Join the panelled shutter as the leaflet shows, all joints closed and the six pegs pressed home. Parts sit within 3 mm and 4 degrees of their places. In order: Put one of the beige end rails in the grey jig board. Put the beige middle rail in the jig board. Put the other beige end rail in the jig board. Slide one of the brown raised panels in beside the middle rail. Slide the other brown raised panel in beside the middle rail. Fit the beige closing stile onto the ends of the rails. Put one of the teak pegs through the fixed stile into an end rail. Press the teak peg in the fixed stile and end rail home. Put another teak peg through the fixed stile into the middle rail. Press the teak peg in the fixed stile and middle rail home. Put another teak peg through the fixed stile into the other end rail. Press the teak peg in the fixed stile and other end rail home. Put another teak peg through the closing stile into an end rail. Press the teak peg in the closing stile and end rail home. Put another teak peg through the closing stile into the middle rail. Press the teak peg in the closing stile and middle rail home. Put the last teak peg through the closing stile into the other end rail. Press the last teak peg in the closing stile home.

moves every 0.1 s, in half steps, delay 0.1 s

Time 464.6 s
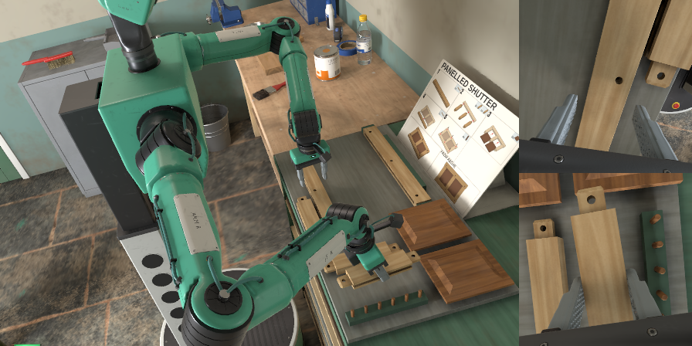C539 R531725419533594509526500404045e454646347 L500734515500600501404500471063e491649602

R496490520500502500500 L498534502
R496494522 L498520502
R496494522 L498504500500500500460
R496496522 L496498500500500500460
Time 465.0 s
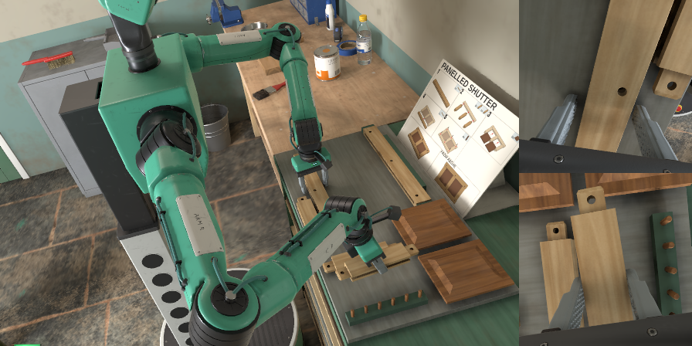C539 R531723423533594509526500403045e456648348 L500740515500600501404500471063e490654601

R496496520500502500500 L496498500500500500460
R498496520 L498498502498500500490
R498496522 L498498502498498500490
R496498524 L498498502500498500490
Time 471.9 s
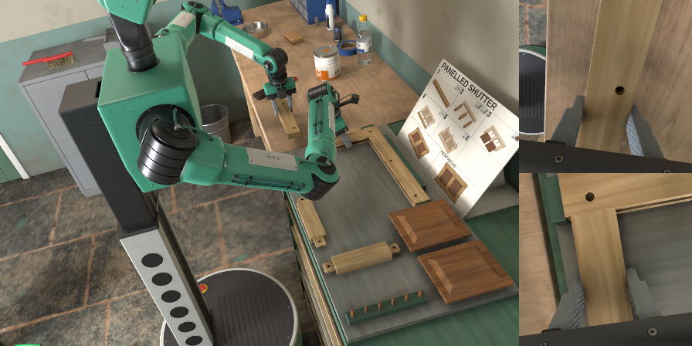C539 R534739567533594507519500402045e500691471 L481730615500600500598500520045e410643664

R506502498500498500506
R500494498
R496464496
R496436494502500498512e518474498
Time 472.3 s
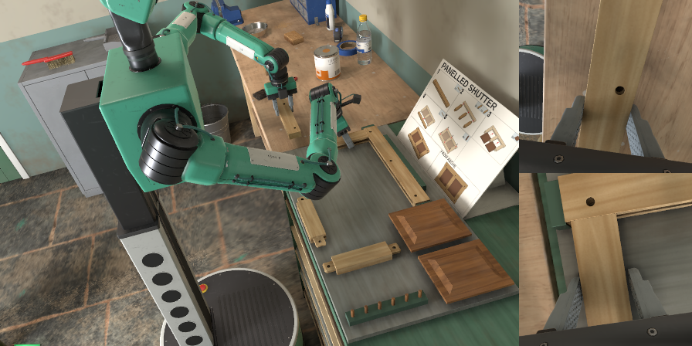C539 R535739567533594507520500402051e501691471 L481731615499600500598501520045e410643664

R492432484502494498500
R488446470500486500500
R479464444500474502500
R471480420500464500500
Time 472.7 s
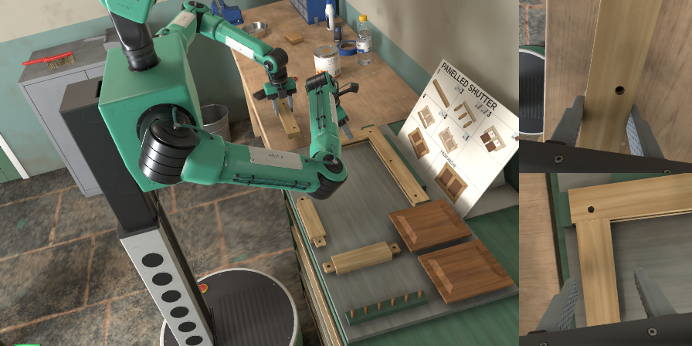C539 R533726562533594510527501404063e505687466 L481731615500600500598500520045e410643664

R463492406500458500500
R459496402498454500500e511498386
R459496400498452500500
R459496400500452500500
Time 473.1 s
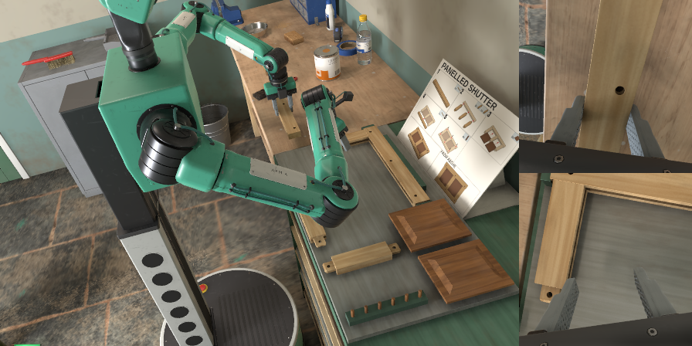C539 R525724542529594520557500418063e507688443 L481730615500600500598500520045e410643664

R459496400500452502500
R459496400500452502500
R459496400500452502500
R457496398500452500500
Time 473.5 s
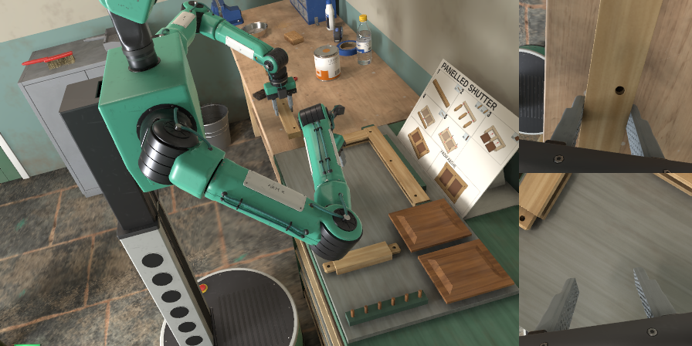C539 R516723521520594529582500443063e505685417 L481731615500600500598500520045e410643664

R457496400500454500500
R457496398500454502500e463454390
R459496398500452502500
R459494398500452500500
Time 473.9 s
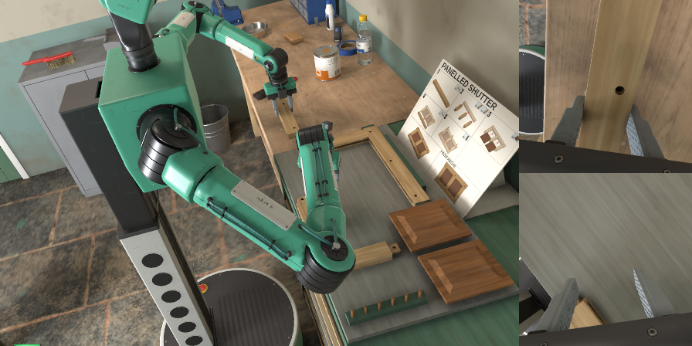C539 R507722499509594534597500475063e498678391 L481731615500600500598500520045e410643664

R457494398500454500500
R459496400500454500500
R465496416500462502500
R473498436500472502500
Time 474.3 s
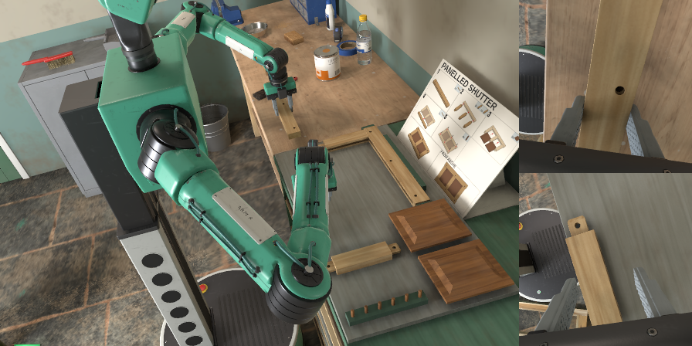C539 R499721480498594535600499506063e484666370 L481730615500600500598500520045e410643664

R486498466500484500500
R496498490498494500500
hold
R498500500
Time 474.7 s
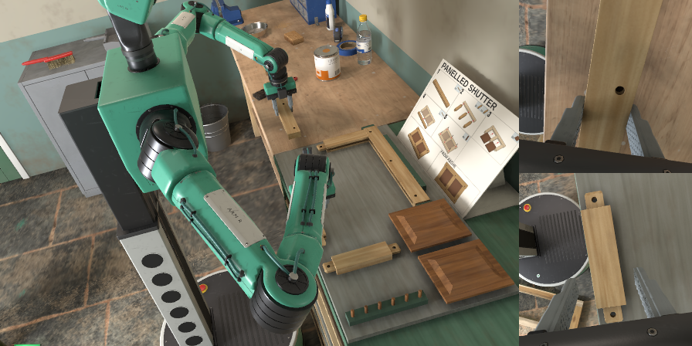C539 R496720472493594534598500520063e478661363 L481730615500600500598500520045e410643664

hold
hold
R498500498
hold
hold
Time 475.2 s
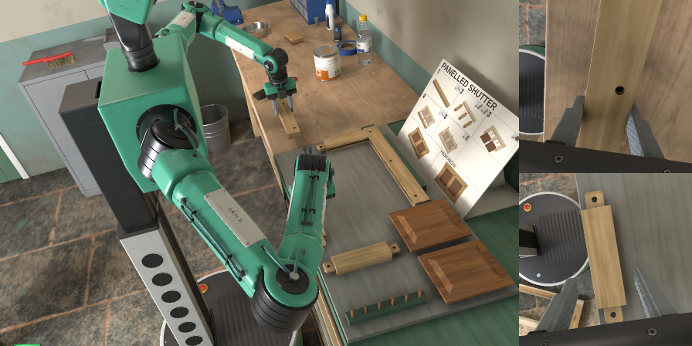C539 R496721472493594534598500520063e479661363 L481730615500600500598500520045e410643664

hold
R494520508
R490542516
R490550518
R492546518
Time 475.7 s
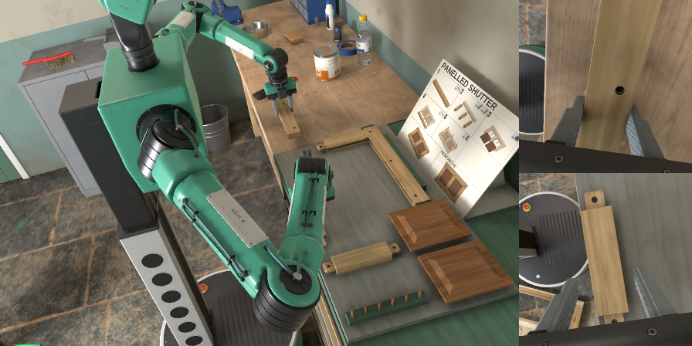C539 R495726474493594534598500520063e479664365 L481730615500600500598500520045e410643664

R494540514500502498500
R494538512
R496534512
R496530510
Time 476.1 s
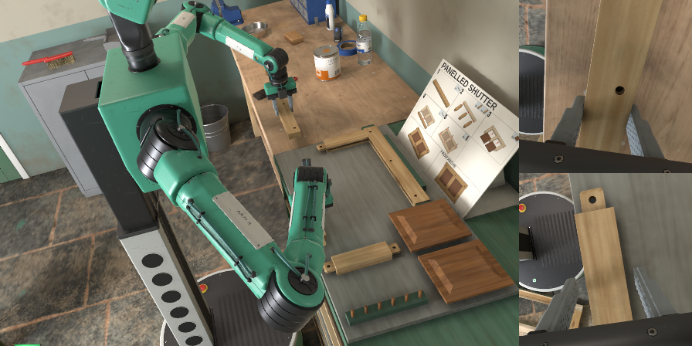C539 R494735478494594534598500519063e481671369 L481731615500600500598500520045e410643664

R496518506
Re506498504
hold
R498498498500500500460
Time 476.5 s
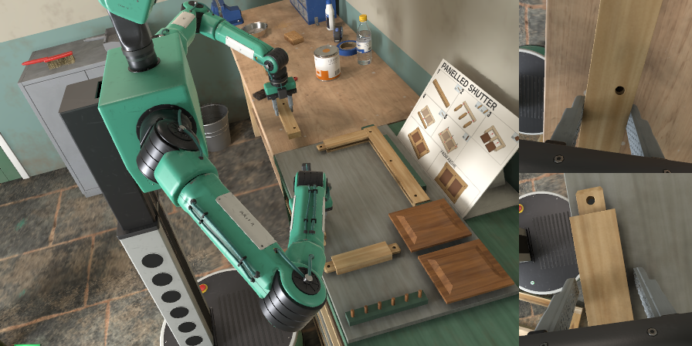C539 R494740479494594534598500519063e481673370 L481730615500600500598500520045e410643664

R498498498500500500460
R498498498500500500460
R498498498500500500490
R498498498500500500490
R498498498502500500490
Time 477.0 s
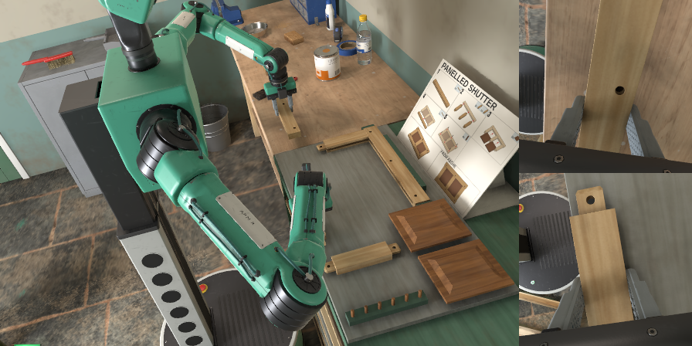C539 R494740479494594534598500519045e482672370 L481731615500600500598500520045e410643664

hold
R498498500500500500500
hold
hold
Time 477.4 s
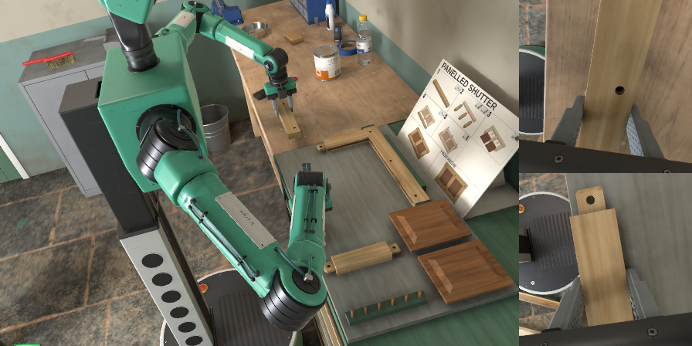C539 R494740479494594534598500519045e481672370 L481730615500600500598500520045e410643664

R500498498
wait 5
R498498500
hold
hold
hold
R498466500
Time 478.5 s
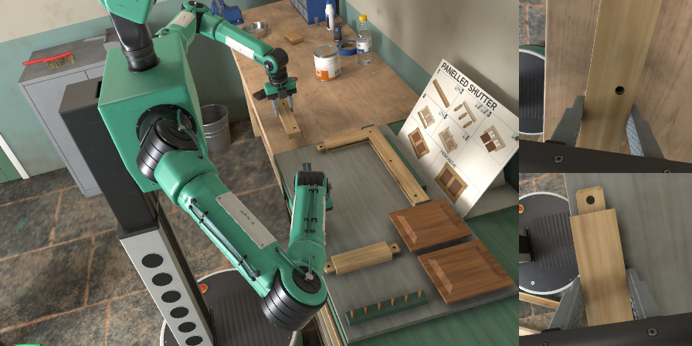C539 R494740479494594534598500519045e482673370 L481731615500600500598500520045e410643664

R500436500
R506432502500508500500
R516442510500518500500
R532462520500536500500
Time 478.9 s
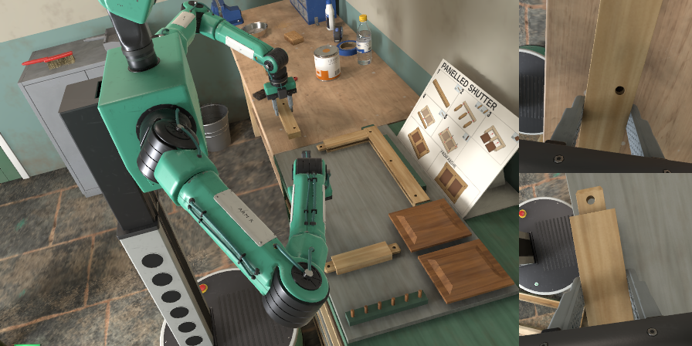C539 R495728480495594534599500515045e483669370 L481730615500600500598500520045e410643664

R550480527500552500500
R560492531500564500500
R566496533500570500500
R566498533500572498500
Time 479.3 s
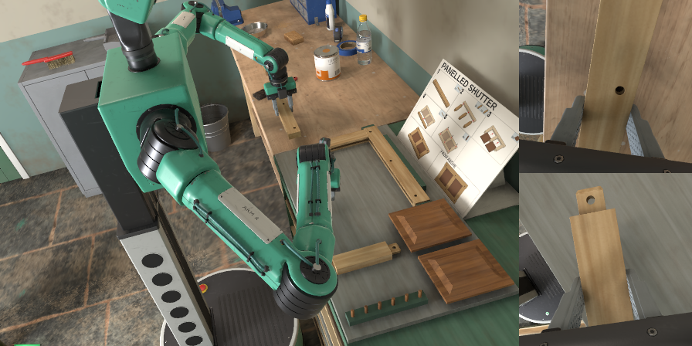C539 R507724486509594533596500474045e487672375 L481731615499600500598500520045e410643664

R566498533500574498500e533532558
R564498531500572500500e535528562
R566498531500572498500
R564498531500572498500
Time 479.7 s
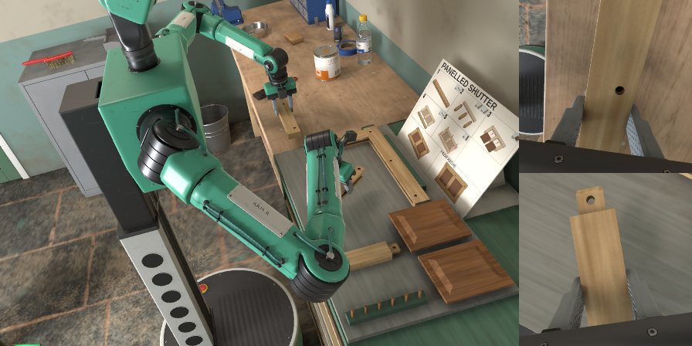C539 R522724494525594523568500427045e494679387 L481731615500600500598500520045e410643664

R560498529500570500500
R550496523500560500500
R536498518500546498500
R518498508500524498500
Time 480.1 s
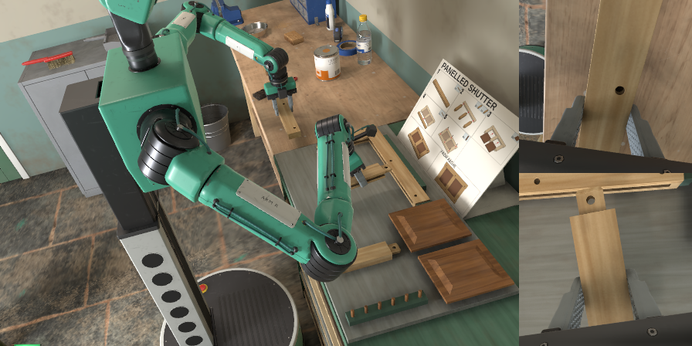C539 R535724500532594509526500403045e500685403 L481731615499600500598500520045e410643664

hold
hold
R498498496
hold
